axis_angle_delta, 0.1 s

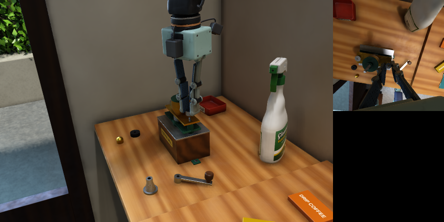R 538 8 149, 0 0 -100, 33 -94 0, 18. Base. Camera 194 -597 466, 38 82 -43, 89 -45 -7

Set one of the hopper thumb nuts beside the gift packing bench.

position: 0.1 -0.9 1.6; rotation: 0.00 0.00 -1.00 9.4; gripper: 0.9
base: 0.0 0.0 0.0
